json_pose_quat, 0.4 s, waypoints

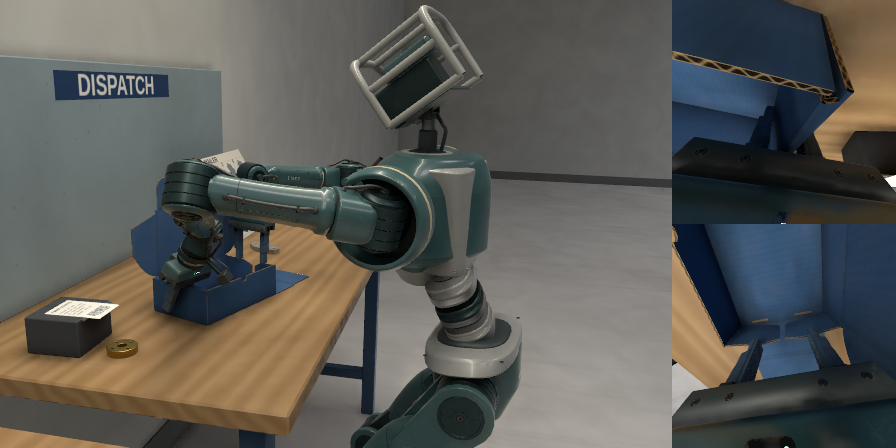R 495 -95 84, 1 1 -100, 100 -7 1, 63. L 544 152 33, 45 -6 -89, 13 99 0, 29. Base. Camera -276 1167 515, 38 -90 -23, -92 -40 2
{"right": {"position": [0.495, -0.095, 0.084], "rotation": [0.000, -0.732, -0.681, -0.010], "gripper": 0.063}, "left": {"position": [0.544, 0.152, 0.033], "rotation": [0.235, 0.062, 0.970, -0.016], "gripper": 0.029}, "base": [0.000, 0.000, 0.000]}

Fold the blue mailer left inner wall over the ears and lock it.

{"right": {"position": [0.494, -0.097, 0.067], "rotation": [-0.003, -0.732, -0.682, -0.006], "gripper": 0.064}, "left": {"position": [0.547, 0.167, 0.040], "rotation": [0.237, 0.061, 0.970, -0.012], "gripper": 0.028}}
